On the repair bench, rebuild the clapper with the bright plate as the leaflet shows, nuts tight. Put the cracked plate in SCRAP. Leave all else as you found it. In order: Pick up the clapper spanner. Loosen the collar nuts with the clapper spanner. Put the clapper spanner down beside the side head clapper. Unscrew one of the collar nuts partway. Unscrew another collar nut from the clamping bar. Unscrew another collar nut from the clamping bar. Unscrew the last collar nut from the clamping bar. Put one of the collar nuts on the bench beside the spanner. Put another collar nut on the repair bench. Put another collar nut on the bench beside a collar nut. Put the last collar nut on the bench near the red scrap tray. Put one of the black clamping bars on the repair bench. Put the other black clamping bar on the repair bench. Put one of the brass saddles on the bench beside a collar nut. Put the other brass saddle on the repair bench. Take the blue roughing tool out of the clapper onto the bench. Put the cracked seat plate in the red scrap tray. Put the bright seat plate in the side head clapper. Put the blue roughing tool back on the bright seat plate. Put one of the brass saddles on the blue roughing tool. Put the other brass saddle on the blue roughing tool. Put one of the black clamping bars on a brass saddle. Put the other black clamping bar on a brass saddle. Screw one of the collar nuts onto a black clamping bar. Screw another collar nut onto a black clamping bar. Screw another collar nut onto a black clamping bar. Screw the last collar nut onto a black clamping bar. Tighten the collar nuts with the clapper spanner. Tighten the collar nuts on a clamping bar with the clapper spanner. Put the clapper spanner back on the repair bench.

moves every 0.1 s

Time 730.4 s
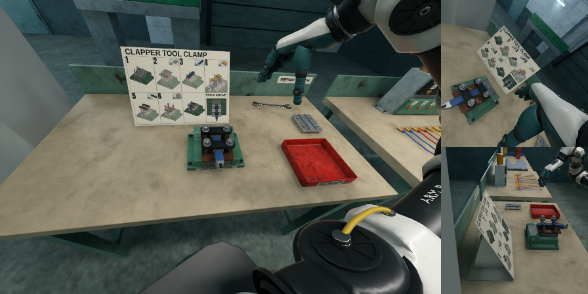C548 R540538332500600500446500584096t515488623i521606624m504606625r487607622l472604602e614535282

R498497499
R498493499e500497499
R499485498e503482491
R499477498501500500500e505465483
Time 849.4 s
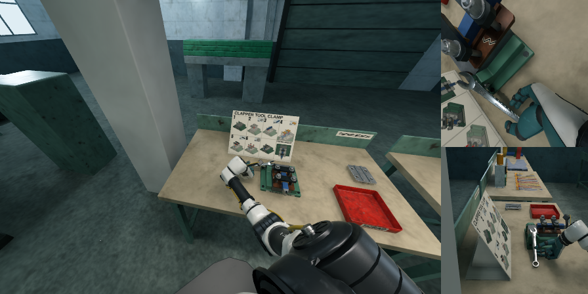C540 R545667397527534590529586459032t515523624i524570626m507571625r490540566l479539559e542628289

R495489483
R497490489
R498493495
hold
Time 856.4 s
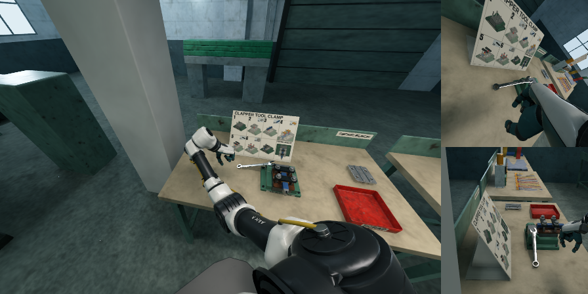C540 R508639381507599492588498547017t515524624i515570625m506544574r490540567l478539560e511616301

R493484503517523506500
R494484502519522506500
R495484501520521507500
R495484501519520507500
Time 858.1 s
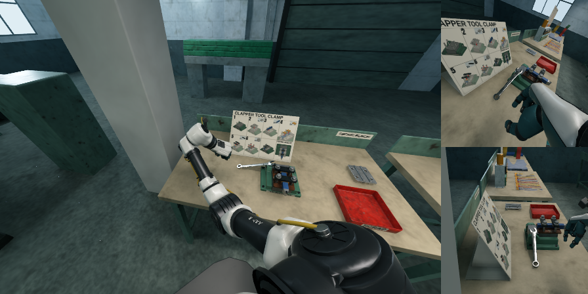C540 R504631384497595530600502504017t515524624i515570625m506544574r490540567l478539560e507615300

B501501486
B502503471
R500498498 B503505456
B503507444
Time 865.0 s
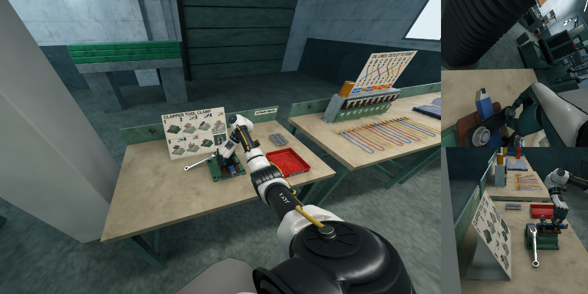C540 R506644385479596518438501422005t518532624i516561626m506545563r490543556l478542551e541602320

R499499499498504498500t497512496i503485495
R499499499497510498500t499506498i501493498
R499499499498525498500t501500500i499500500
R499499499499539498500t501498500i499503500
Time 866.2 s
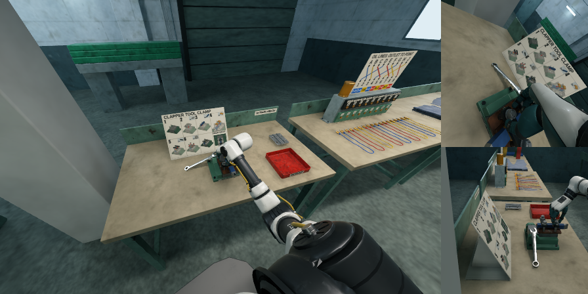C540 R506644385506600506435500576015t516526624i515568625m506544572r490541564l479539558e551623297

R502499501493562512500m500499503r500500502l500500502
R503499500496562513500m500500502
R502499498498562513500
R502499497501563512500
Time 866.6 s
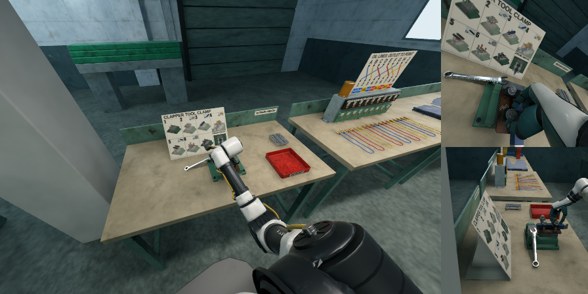C540 R506644385489599501513500599015t516526624i515568625m506543574r490541566l478539560e538627292

R501499496504562510500
R500499496505563508500
R499499496505563505500
R497498497504562502500
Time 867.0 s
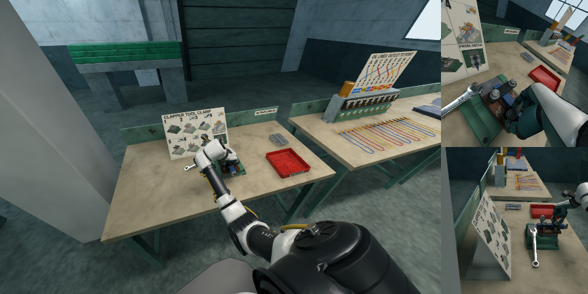C540 R506645385486597519582501557015t516526624i515568625m506544574r490541566l478539560e522627290

R497498497503562501500
R497498498503561501500
R498497498503552501500
R498497497502530500500
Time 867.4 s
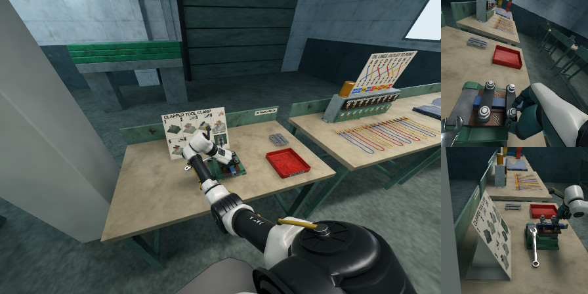C540 R506645385502596527599502487015t516526624i515568625m506544574r490541566l478539560e509615300

R500497497500511500500
hold
hold
Rt500503500i500497500
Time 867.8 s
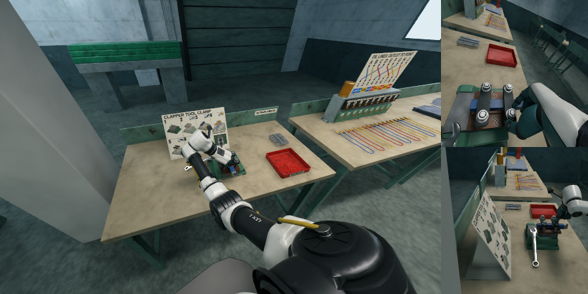C540 R506644384503596527598502483015t516526624i515568625m506544574r490541566l478539560e507613302

R499499499500496500500t500504500i500496500
R500499500499478499500t500504500i500495500
R501499499497457498500t499504500i500495500
R503498499497443498500t500504500i500499500
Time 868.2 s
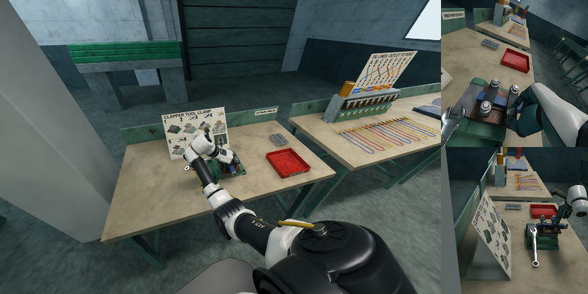C540 R506644384495597524598501520009t515530624i515565626m506544574r490541566l478539560e511618298

R502498500497438498500t500504500i500500499
R502498501497437497500t500504499i501493498m500500499l501500499
R501497502496436495500t500509497i502487497m500500497r500500497l501500497
R500497502496437492500t501514495i503483495
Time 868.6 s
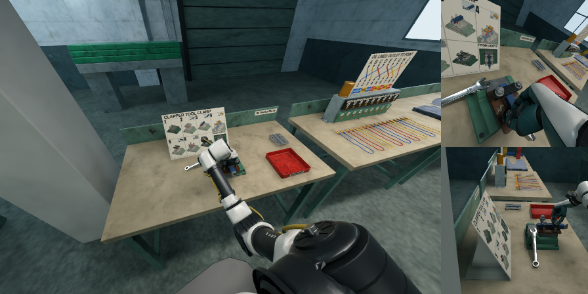C540 R506644385485599508550500587006t516532624i516561625m506544572r490541564l479539558e526628290

R498497501496437490500t500515495i502485495m500500497r500500497l501500497
R497497500498437487500t500516495m500500497r500500497l501500497
R497497499501437486500m500500497
R497498498504437486500m500500497r500500497l500500498
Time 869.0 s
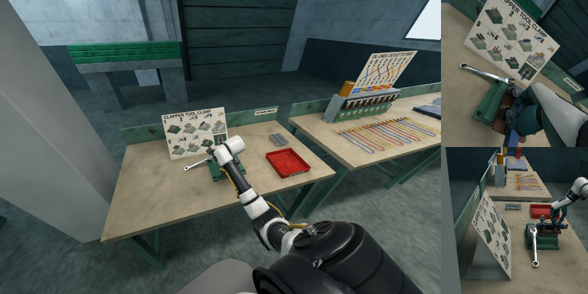C540 R506644385501600501468500595005t516532624i516561625m507544569r490540561l479539555e541626293

R498498498507437488500m500500497r500500497l500500498
R499498497508438491500
R500498497509440493500t500515495m500500497r500501497l500501498
R501498497508442496500
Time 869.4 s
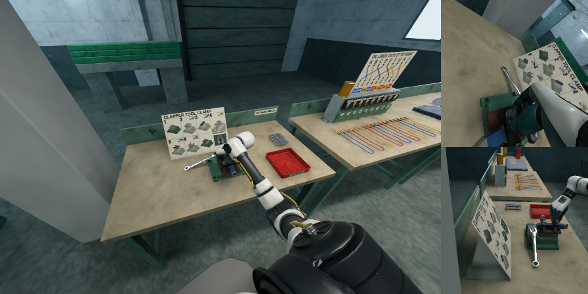C540 R506644385508598517408500540005t516532624i516561625m507544565r490541558l479540552e554621299

R501498498507442498500m500500497
R502498499504443500500
R502498500502443501500m500501498r499501499l500501499
R502498501501443501500
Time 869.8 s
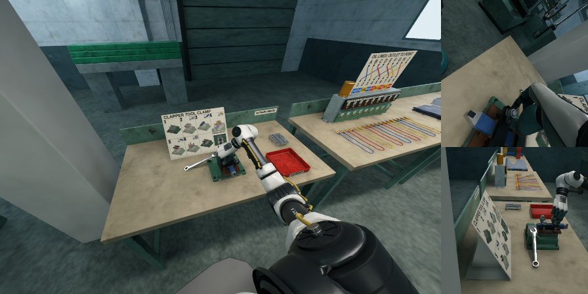C540 R506644385492597523406501465005t517532624i515561625m507545563r490542556l478541551e554612309

R502498501502444501500
R501497500502453501500
R500497499501472501500
hold
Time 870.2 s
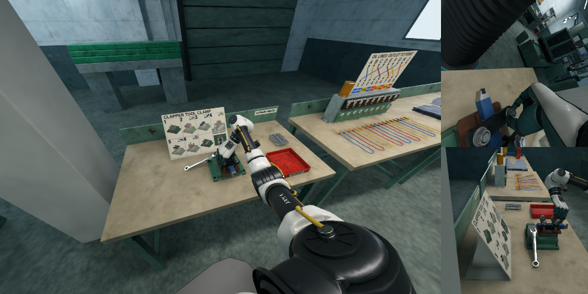C540 R506644384479596518437501422005t518533624i515561625m507545562r490542556l478541551e541602319

Rt497514495i503485495r500501499l500501500
hold
Rt497512496i502487496r500501500
R499498499499503499500t499505499i500494499
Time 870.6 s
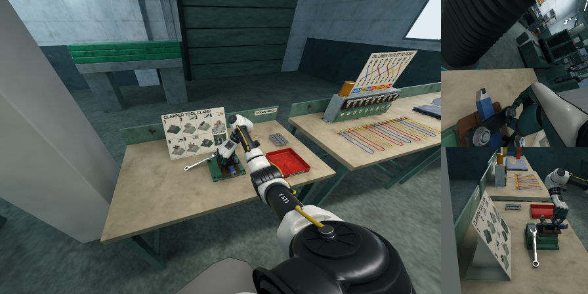C540 R506644384480596518437501422006t517533624i516562625m507545562r490543556l478542551e540602320

R499498499497507498500t501499500i499501500r500499500l500499500
R498498499498521498500t501497500i500503500
R498498499499536499500t501496500i500504500
R499499497500548500500
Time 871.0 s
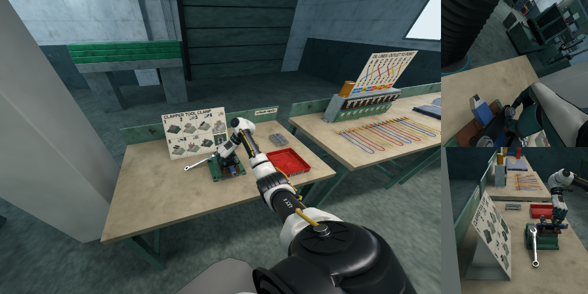C540 R506644385488597521415501447011t518529624i515565625m507545562r490542556l477541551e546606316

R499498496499554500500t500498500m500499502r500500502l501500501
R498498497498557500500t498498500i499501500m500499506r500500504
R497498499496559501500t498498500i500501500r500499507l501498505
R496498500495559502500t498498500i500501500m500500505l500499504
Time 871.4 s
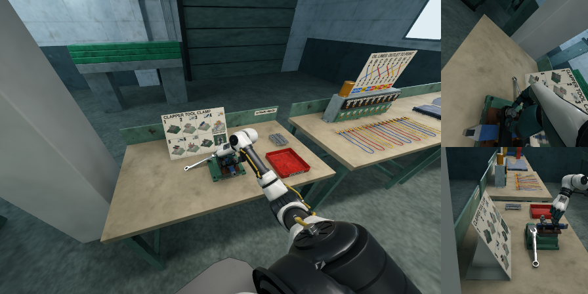C540 R506644385504598519402500521014t516527624i515567626m507544568r490541561l478540554e556616304

R497498501493560504500r500500504l501499506
R499498502492561506500m500500502r500500502
R501499502491562509500m499500502r500500502l501499503
R502499500492562511500m499500502
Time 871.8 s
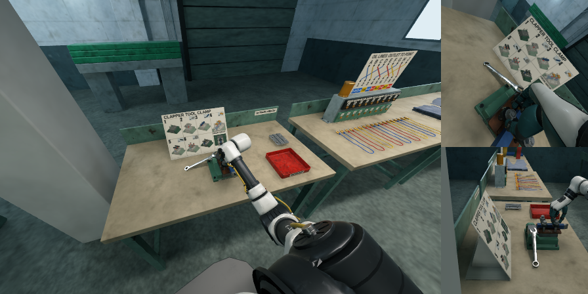C540 R506644385503600503449499586015t516526624i515568626m506544570r490541565l479539559e549624296

R502499499495562512500m500500502r500500502
R502499498498562513500m500500502
R502499498501562512500m500500502
R502500497503562511500m500500502
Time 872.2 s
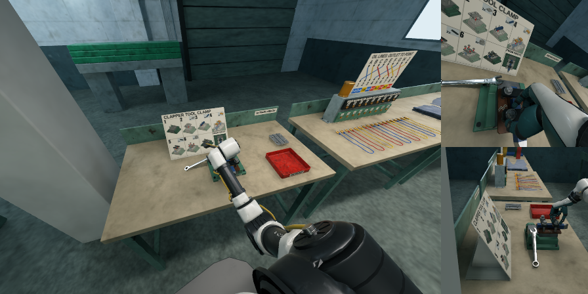C540 R506644385486599505529500596015t516526624i515568626m506543573r490541566l479539559e536628291

R500499496504562509500m500500502
R499500496505562506500
R497499497504563502500
R497499497502562501500
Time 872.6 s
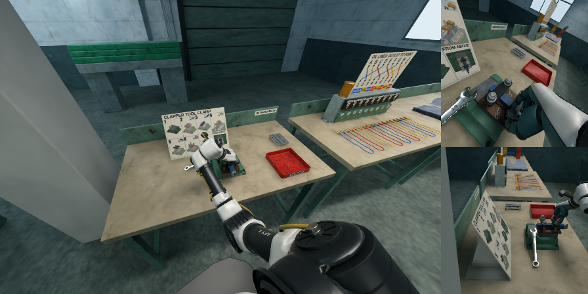C540 R506644385489597522591501542015t516526624i515568626m506543574r490541566l479539559e519625292

R497498497502560501500
R498497498503554502500
R498497497502534501500
R500497498501514500500
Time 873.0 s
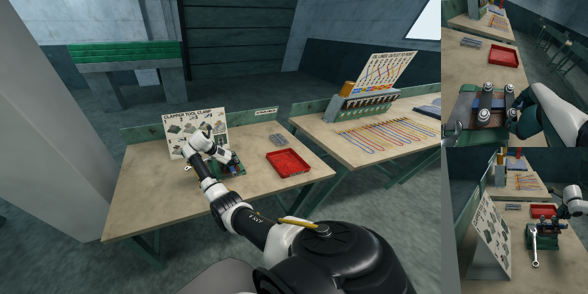C540 R506644384502596528599503484015t516526624i515568626m506543574r490541566l479539559e508614301

Rt499500500
hold
R499498498i500498500
Rt500504500i500494500
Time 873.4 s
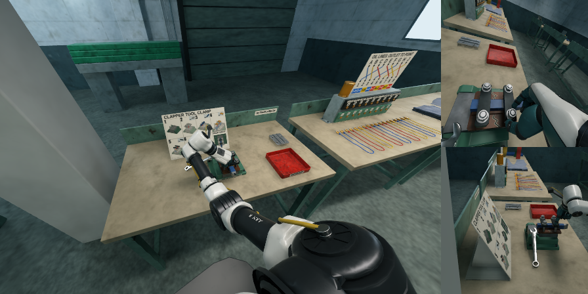C540 R506644384502596528598502483014t515526624i515567626m506543574r490541566l479539559e507613302

hold
Ri500494500
Rt500503500i500499499
Rt500503500
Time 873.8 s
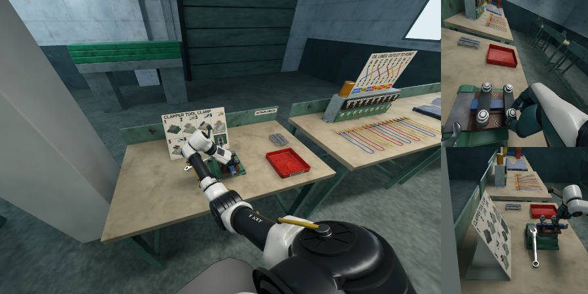C540 R506644384502596527599502483008t515530624i515564626m506543574r490541566l479539559e507613302

Rt500503500
Rt500499500
Rt500504499i501493499m500500499r500500499
Rt501510497i502487497m500500497r500500497l500500498
Rt501514496i502484495l501500497
R500498499499486499500i502485495m500500497r500500497
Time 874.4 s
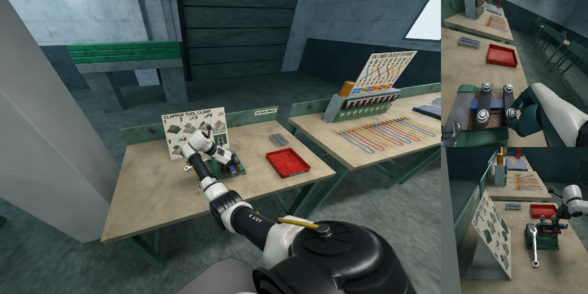C540 R506644384502596527599502483005t515533624i515562625m506544572r490541564l479539557e507613302

R501498500497465498500t501514496i502485495m500500497r500500497l501501497
R502498500497448498500m500500497r500500497
R502499500497440498500m500500497r500500497l500500498
R502498501497437498500m500500497r500500497l500500498
